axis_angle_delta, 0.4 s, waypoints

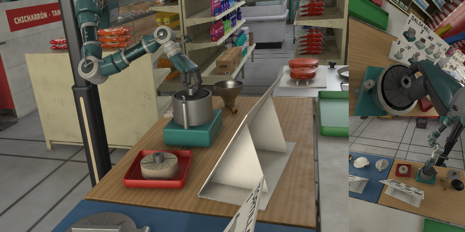R 501 -425 189, -1 0 -100, 77 -64 -1, 27, tips 16 25 124, 23 68 125, 7 67 125, -10 43 56, -22 42 51. Base. Camera 651 -1730 588, -16 92 -36, 99 13 -9

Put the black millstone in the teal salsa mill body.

position: -0.1 0.0 -0.8; rotation: 0.80 0.39 -0.45 0.1; gripper: 1.2; thumb: 0.4 3.6 -1.5; index: -0.2 -2.1 -0.8; middle: -0.1 -1.8 -0.8; ring: 0.0 0.0 0.0; little: 0.1 -0.1 0.1
base: 0.0 0.0 0.0
